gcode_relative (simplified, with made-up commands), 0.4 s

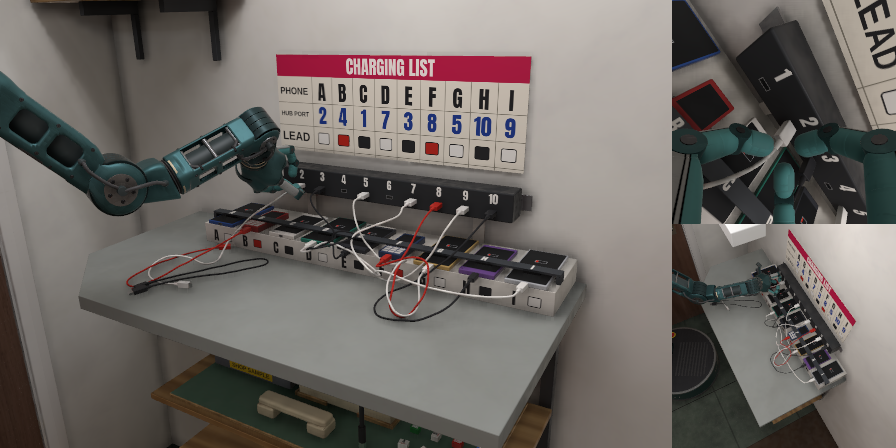R 698 148 142, 75 40 -53, 64 -64 42, 23, tips 0 -19 136, 17 10 136, -18 10 136. Base. Camera 146 -1018 491, 46 82 -33, 87 -50 -3

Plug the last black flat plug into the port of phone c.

G91 G1 X0.1 Y0.0 Z42.7 A0.0 B0.0 C0.0 S22.5
